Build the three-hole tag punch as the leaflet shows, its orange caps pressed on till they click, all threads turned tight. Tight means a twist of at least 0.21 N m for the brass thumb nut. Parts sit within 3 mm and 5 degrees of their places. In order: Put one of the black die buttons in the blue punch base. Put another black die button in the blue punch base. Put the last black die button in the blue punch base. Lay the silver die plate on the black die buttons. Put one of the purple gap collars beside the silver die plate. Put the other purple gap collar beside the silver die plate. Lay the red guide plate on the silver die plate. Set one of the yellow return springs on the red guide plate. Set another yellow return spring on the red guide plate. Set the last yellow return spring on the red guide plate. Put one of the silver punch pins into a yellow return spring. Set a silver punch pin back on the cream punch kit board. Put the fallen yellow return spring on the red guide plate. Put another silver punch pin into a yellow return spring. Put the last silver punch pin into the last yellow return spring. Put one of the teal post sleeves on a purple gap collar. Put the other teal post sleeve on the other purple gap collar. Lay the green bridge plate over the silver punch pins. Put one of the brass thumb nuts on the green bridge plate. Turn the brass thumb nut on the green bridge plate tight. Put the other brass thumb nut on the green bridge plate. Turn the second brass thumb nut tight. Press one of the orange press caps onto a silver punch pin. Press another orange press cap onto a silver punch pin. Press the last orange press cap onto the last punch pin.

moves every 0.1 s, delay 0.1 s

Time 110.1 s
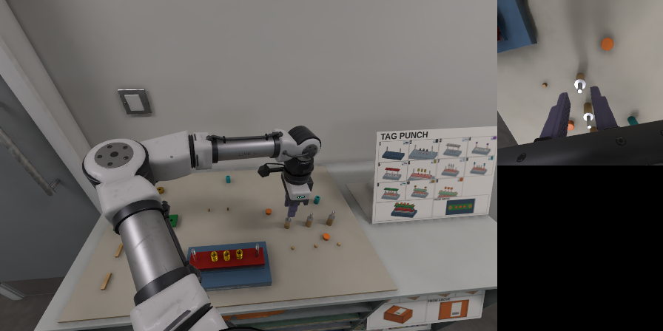C539 R534624351500600500492500600029e450559318 E495539

hold
hold
R501504499e501498500
R501509499
R501515499
R501519499
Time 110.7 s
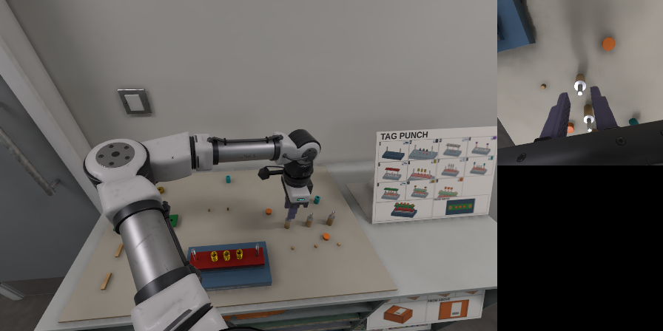C539 R534627351500600500492500600029e450560319 E495539

R501517499
R501512500
R500506500
hold
hold
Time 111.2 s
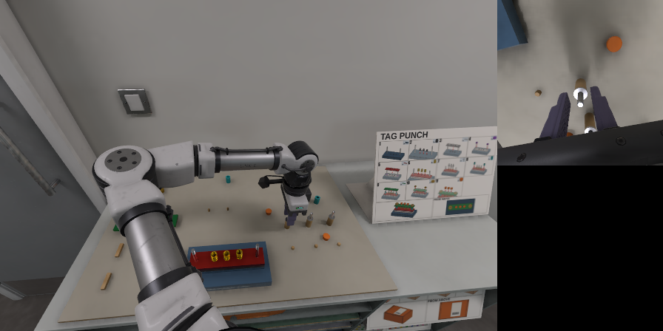C539 R535633350500600500492500600029e450563320 E495539

R500500500500500500471
hold
hold
hold
hold
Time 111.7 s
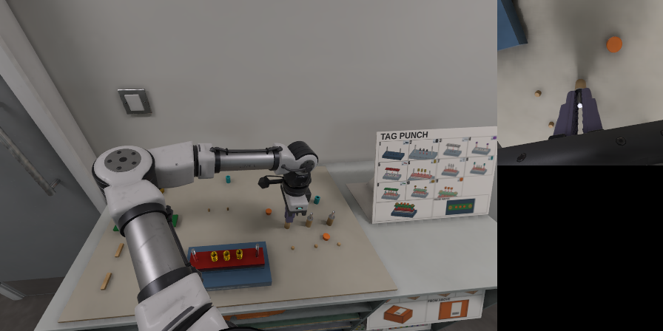C539 R535633350500600500492500600007e450563320 E495539

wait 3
R500495500
R500488500e501491498
R499478499e499486495
R496470497e496485492
R488469491e489485486
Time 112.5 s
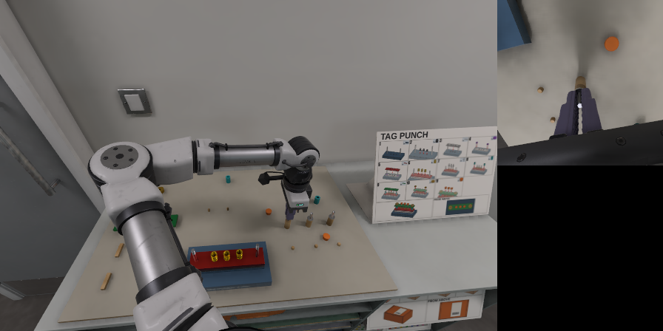C539 R534627350500600500492500600007e449559318 E495539

R480471484
R473478477
R467485472
R463490469500500500500e466496461
R462491467e467497457
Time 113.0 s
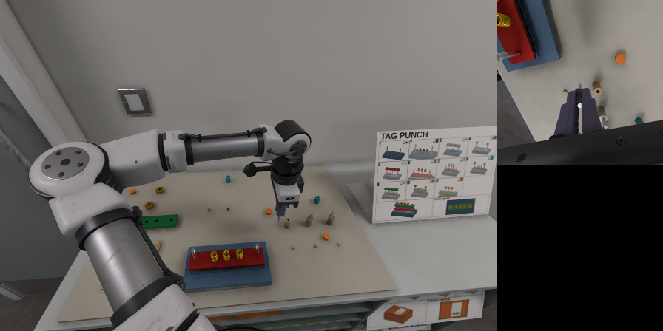C539 R521615339500600500492500600007e435554302 E495539

R462491467e468500454
R463492468e470505453
R466494471e474507455
R471498475e480507460
R480502482
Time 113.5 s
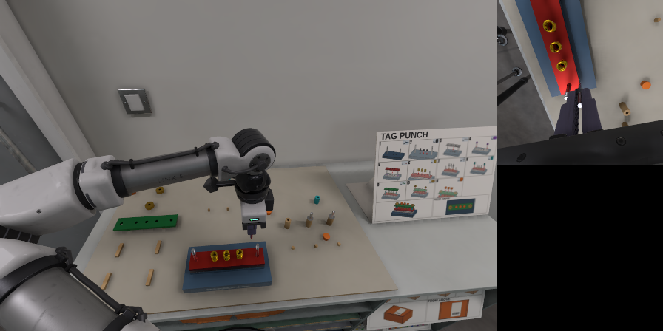C539 R502611323500600501492499600007e421556279 E495539

R487506489
R494507495
R498506499
R500503500
hold
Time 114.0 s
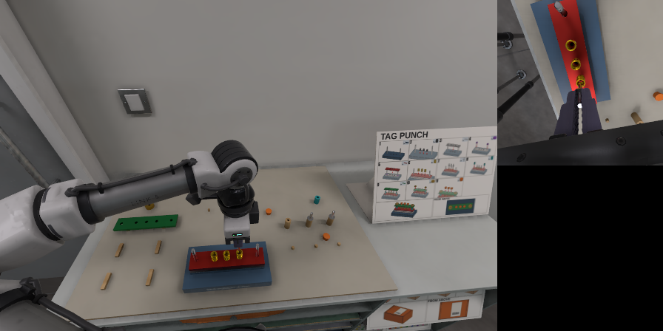C539 R497614319499600500492500600007e418559274 E495539

hold
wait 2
R501501500
R501503500
R501505500
R500505500
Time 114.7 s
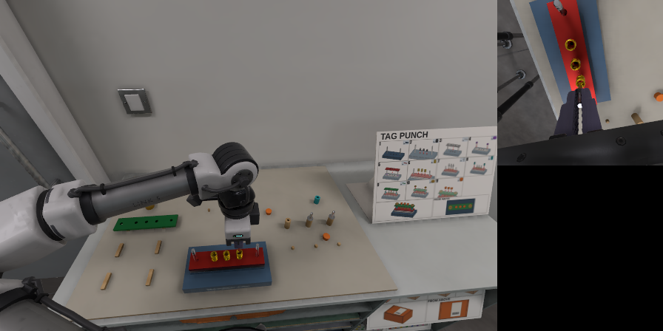C539 R497615319500600500492500600007e418559274 E495539

R500505500
R500505500
R500505500
R500505500
R500506500
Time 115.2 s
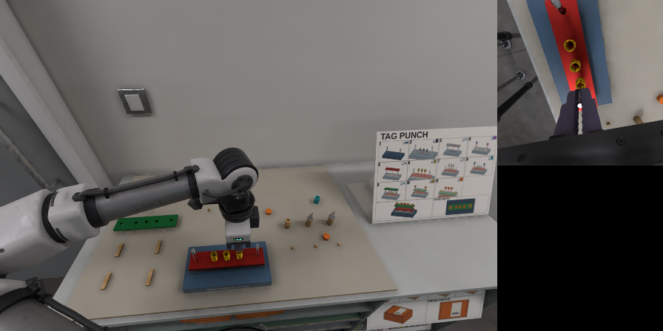C539 R497618319499600500492500600007e418560275 E495539

R501506500
R501505500
R500505499
R500505499500500499500
R500505500
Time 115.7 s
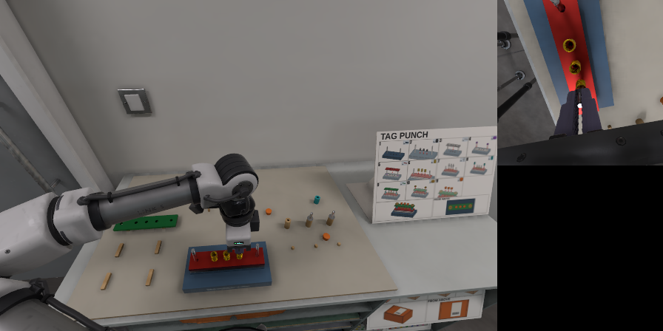C539 R497621318500600500492500600007e418562275 E495539

R500505501
R500505500e501498500
R500506500
R500504500
hold
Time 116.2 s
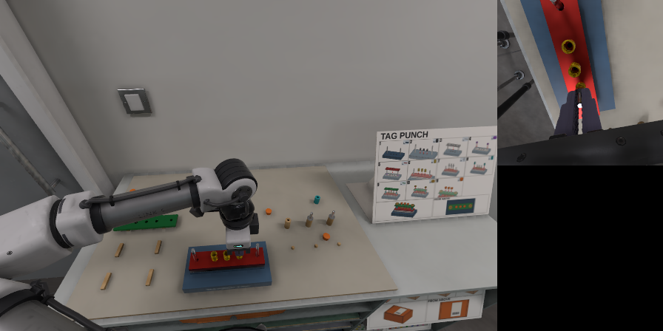C539 R497623319500600500492500600007e418562275 E495539

R500500500
hold
hold
hold
hold
hold
R500500500500500500512
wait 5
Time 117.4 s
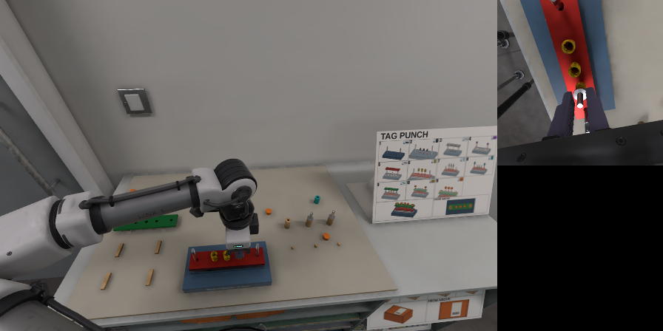C539 R497623319500600500492500600019e417562275 E495539

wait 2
R500494500
R501488500500500500509
R504480502
R508476505
R518479509
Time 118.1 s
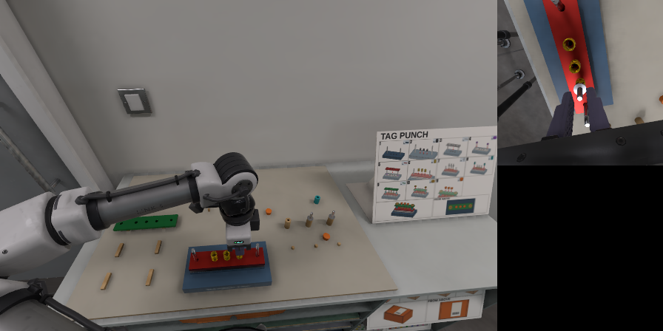C539 R498617319500600500492500600019e419559276 E495539

R528486514e519483533
R538495519e528482544
R544503522e533486549
R547506523500500500500e537494552
R548507523e538511554
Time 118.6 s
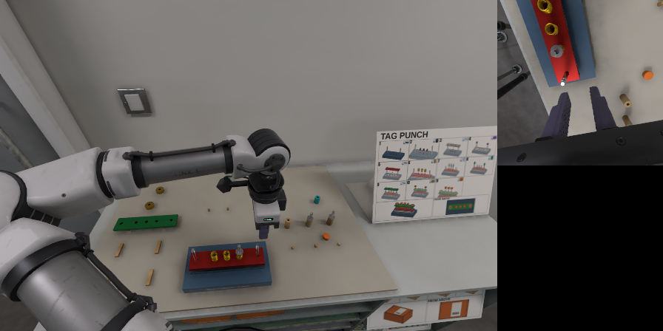C539 R517612328500600500492500600028e434552299 E495539

R548507523e540514550
R548508523500500500500
R548507523
R548507524
R547508524501500500500e546502528
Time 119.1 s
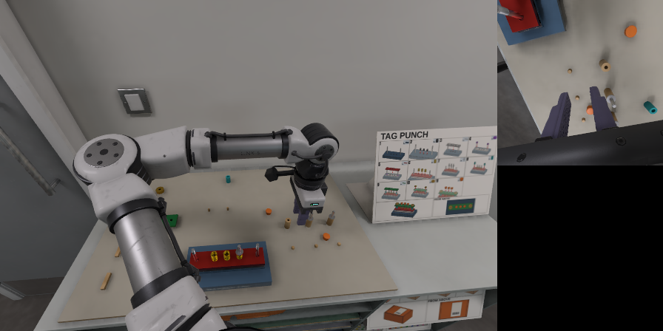C539 R543616340500600499492501600028e457557322 E495539

R546508523e546502524
R543509521e543504520
R538510519e537507516
R527512514e527508511
R517512509
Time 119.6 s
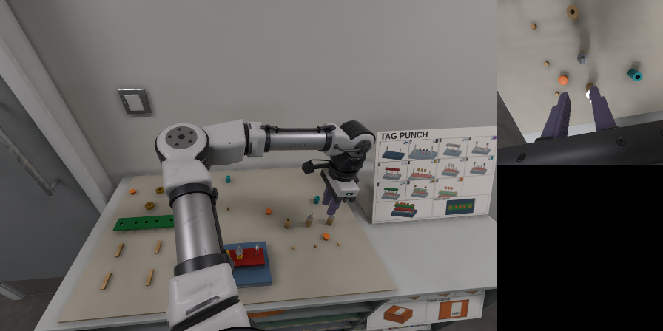C539 R565621351500600500492500600028e478560332 E495539

R508509504
R502506502
hold
hold
R500500500
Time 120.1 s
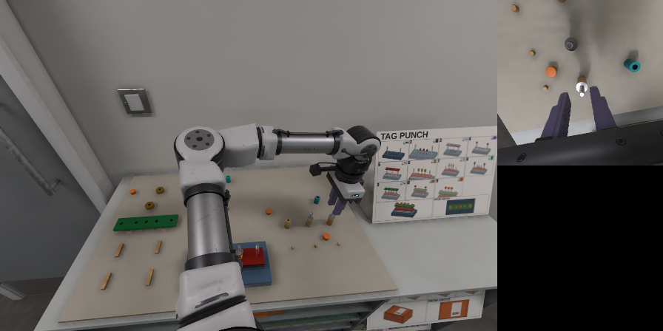C539 R568624352500600500492500600028e480561333 E495539

hold
hold
B500506500
B501515500
B501525500
B501530500
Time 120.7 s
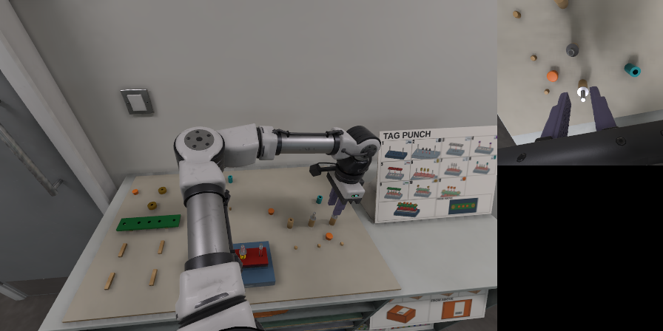C539 R568624352500600500492500600028e480561333 E495539

B501531500
B501526500
B501518500
hold
hold
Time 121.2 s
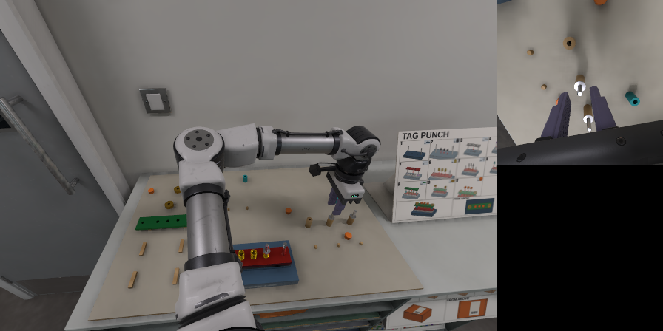C539 R569624352500600500492500600028e480561333 E495539

hold
R503501500 B500501500
R504502500
R504507499
R503513499
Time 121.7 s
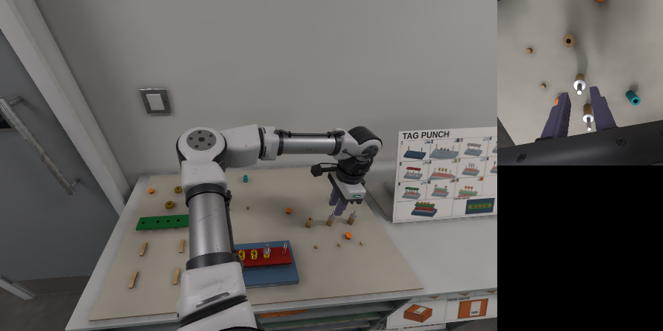C539 R570625352500600500492500600028e482562333 E495539

R502516499
R500516500
R499513500
R500510500
R500505500
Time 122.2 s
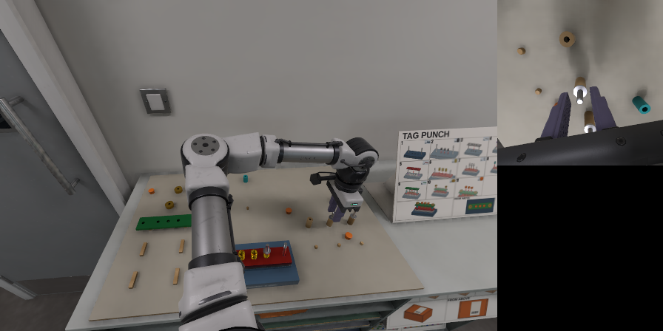C539 R570633352500600500492500600028e482566334 E495539

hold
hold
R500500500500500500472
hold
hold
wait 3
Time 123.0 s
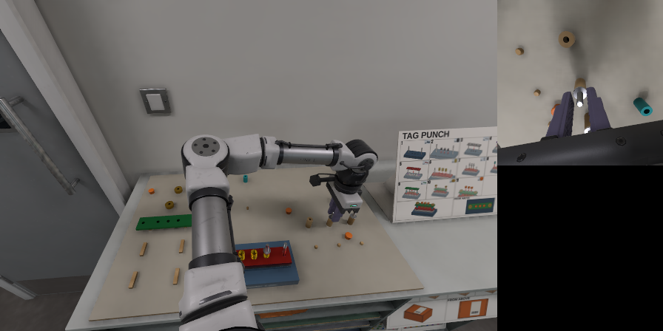C539 R570633352500600500492500600007e482567334 E495539

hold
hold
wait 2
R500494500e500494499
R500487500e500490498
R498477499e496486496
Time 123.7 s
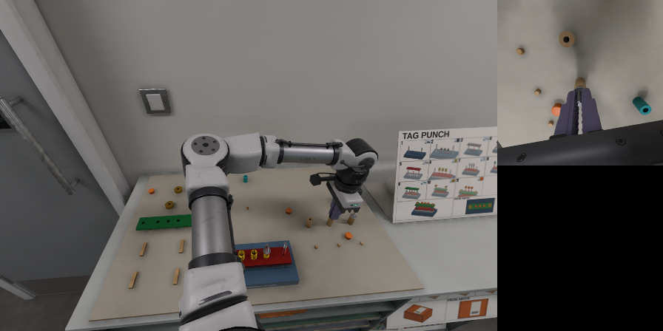C539 R570631352500600500492500600007e482565334 E495539

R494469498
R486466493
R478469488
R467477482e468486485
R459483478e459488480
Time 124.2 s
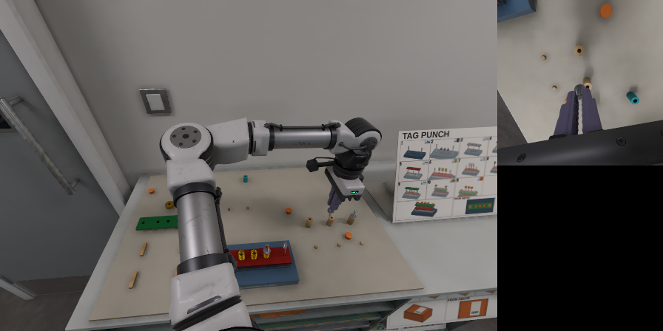C539 R561615347500600501492499600007e472557329 E495539

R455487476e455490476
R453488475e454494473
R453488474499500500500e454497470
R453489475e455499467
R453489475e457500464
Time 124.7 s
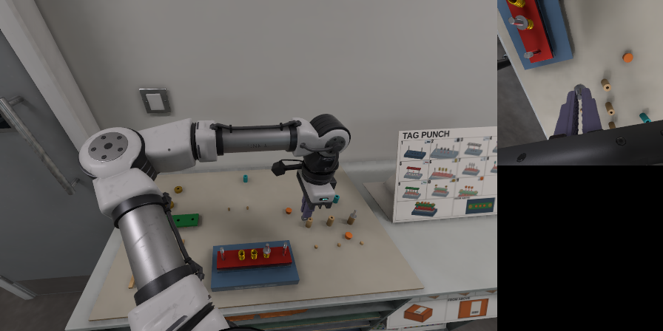C539 R536609334501600501492499600007e447553314 E495539

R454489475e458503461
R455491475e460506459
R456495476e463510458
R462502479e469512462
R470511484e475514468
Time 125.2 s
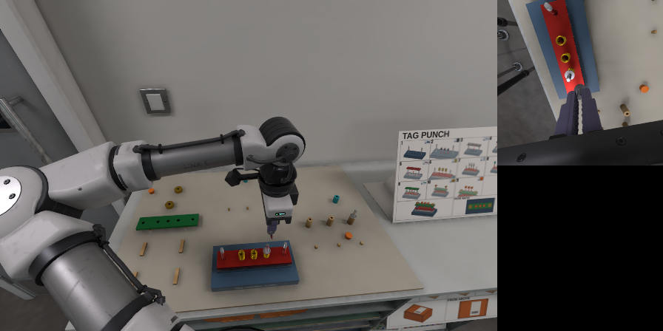C539 R513606322500600500492500600007e427557293 E495539

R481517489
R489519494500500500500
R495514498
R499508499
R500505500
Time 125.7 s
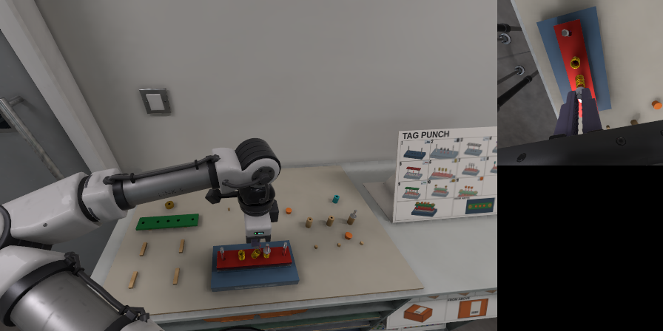C539 R507613319500600500492500600007e422563287 E495539

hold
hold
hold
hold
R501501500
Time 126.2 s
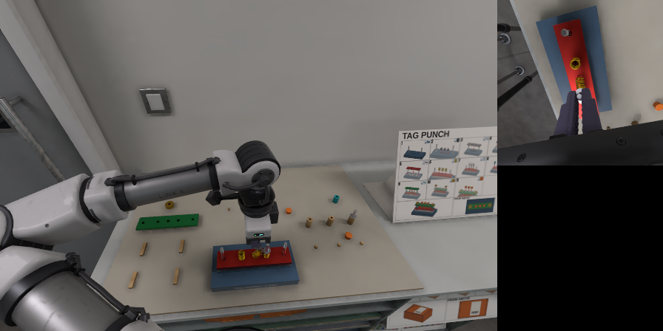C539 R507614319500600500492500600007e422563287 E495539

R501503499
R500505499
R500506500
R500506500
R500506500
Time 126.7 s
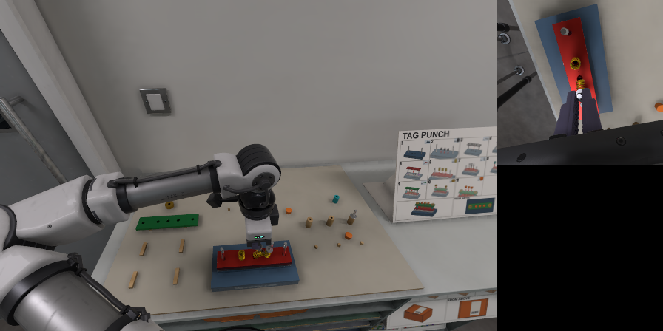C539 R507616319500600500492500600007e422564287 E495539

R500506500
R500506500
R500500500
hold
hold
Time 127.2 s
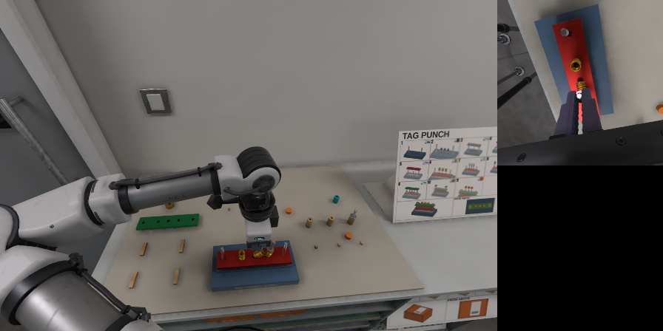C539 R507616318500600500492500600007e422564287 E495539

hold
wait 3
R501502500
R501504500
R501506500
R501508500
